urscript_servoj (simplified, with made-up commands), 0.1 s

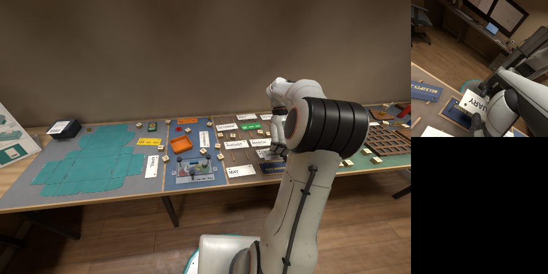R joints 13 25 88 -60 127 116, 497 -179 876, 1 -4 -100, -99 -14 0, 30, tips 23 32 157, 24 102 158, 9 64 89, -14 61 79, -32 59 72. Torso joints 362. Base. Camera 24 159 1433, 72 2 -69, 3 -100 0
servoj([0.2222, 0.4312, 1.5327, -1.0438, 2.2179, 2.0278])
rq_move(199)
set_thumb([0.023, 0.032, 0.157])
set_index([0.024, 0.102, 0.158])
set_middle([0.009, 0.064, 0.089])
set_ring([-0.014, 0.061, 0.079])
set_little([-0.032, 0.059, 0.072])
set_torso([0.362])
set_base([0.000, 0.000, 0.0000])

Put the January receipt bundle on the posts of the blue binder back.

servoj([0.2288, 0.4376, 1.5253, -1.0467, 2.2173, 2.0218])
rq_move(227)
set_thumb([0.023, 0.041, 0.154])
set_index([0.025, 0.094, 0.155])
set_ring([-0.015, 0.062, 0.079])
set_little([-0.031, 0.059, 0.072])
set_base([0.000, 0.000, 0.0001])
